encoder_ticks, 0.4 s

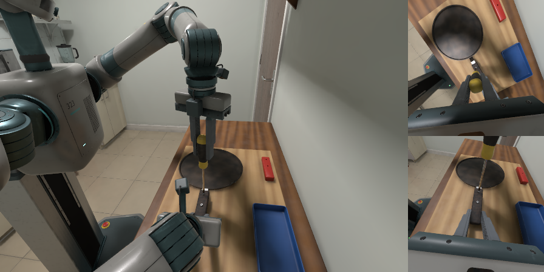R joints 73 82 -86 125 -69 44 -46, 473 -277 50, 19 68 -71, 96 -26 0, 29. L joints 121 -10 -104 81 124 -78 137, 498 -194 213, 0 1 -100, 80 -60 -1, 29. Torso joints 605. Base. Camera 455 -623 505, 9 87 -49, 99 -12 -2
2877,2976,1069,3472,1263,2551,1528,29,3426,1937,863,2975,3460,1164,3603,29,605,0,0,2048

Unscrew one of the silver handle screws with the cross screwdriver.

2876,2975,1068,3471,1264,2550,1526,0,3360,1946,951,2972,3370,1089,3065,0,606,0,0,2048
